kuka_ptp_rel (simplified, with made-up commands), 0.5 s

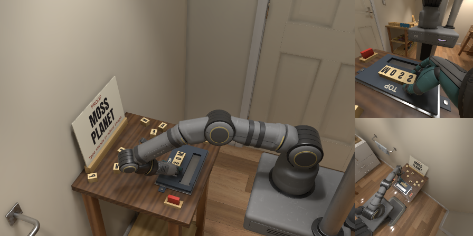R joints -12 72 13 52 152 -109 41, 462 40 29, -1 -65 -76, -100 1 0, 21, tips 14 16 104, 14 60 105, 6 38 52. Torso joints 579. Base. Camera 158 845 1021, 26 -71 -66, -94 -35 1

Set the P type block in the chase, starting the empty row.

PTP_REL {A1 1.07, A2 -12.31, A3 2.76, A4 16.70, A5 -5.94, A6 8.02, A7 -9.65}
GRIP(31.9)
SET_thumb({thumb_x -0.6, thumb_y -6.5, thumb_z 0.0})
SET_index({index_x -0.5, index_y 7.8, index_z 0.0})
SET_middle({middle_x 0.0, middle_y -0.7, middle_z 7.6})
